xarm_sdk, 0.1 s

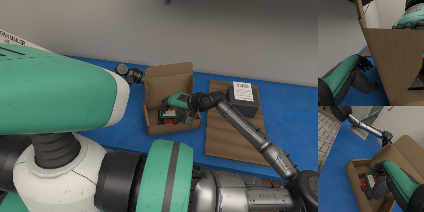R 435 -164 882, 10 16 -98, 46 87 19, 48, tips 15 18 124, 21 81 125, 4 81 125, -13 81 122, -27 83 109. L 563 -111 852, -16 -49 -86, -48 80 -36, 50, tips 15 -14 124, 21 -80 125, 4 -79 125, -13 -80 122, -27 -82 109. Base. Camera -81 -216 1513, 65 13 -74, 20 -98 0
right.set_servo_cartesian([434.8, -163.9, 881.5, 169.3, 0.7, 152.1])
right.set_gripper_position(427)
right.move_thumb(14.8, 17.6, 123.7)
right.move_index(20.9, 80.8, 125.3)
right.move_middle(4.0, 80.7, 125.1)
right.move_ring(-12.5, 81.2, 121.8)
right.move_little(-27.3, 83.4, 109.2)
left.set_servo_cartesian([563.4, -110.6, 851.6, -157.3, -21.3, -157.3])
left.set_gripper_position(446)
left.move_thumb(15.1, -14.3, 124.1)
left.move_index(20.6, -79.8, 125.2)
left.move_middle(3.7, -79.5, 125.1)
left.move_ring(-12.6, -79.6, 121.5)
left.move_little(-27.5, -81.9, 109.2)
base.move(0.0, 0.0, 0.0)

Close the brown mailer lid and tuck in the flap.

right.set_servo_cartesian([432.5, -166.2, 873.0, 176.4, 0.4, 152.0])
right.set_gripper_position(489)
right.move_thumb(14.9, 10.3, 124.7)
right.move_index(20.9, 80.7, 125.3)
right.move_middle(4.0, 80.3, 125.1)
right.move_ring(-12.5, 80.9, 121.8)
right.move_little(-27.3, 83.0, 109.1)
left.set_servo_cartesian([563.9, -111.1, 851.1, -157.3, -21.3, -157.3])
left.set_gripper_position(443)
left.move_thumb(15.8, -13.8, 124.7)
left.move_index(20.5, -79.7, 125.2)
left.move_middle(4.1, -79.5, 125.1)
left.move_ring(-12.6, -79.5, 121.6)
left.move_little(-27.5, -82.2, 109.2)
